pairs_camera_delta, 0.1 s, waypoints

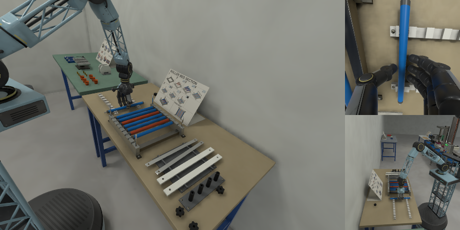R -343 -79 1229, -10 84 53, -63 -47 62, 27, tips 0 -26 176, 30 24 178, 0 24 178, -30 24 178. Base. Camera 1519, 10 -84 -53

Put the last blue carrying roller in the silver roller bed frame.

position x=+0 y=+7 z=+5 rotation rx=+0.8 ry=-0.1 rz=+0.3 grip=-10 thumb thumb_x=+0 thumb_y=+5 thumb_z=+0 index index_x=+0 index_y=-5 index_z=+0 middle middle_x=+0 middle_y=-5 middle_z=+0 ring ring_x=+0 ring_y=-5 ring_z=+0 | base forward=+0 left=+0 turn_left=+0.0
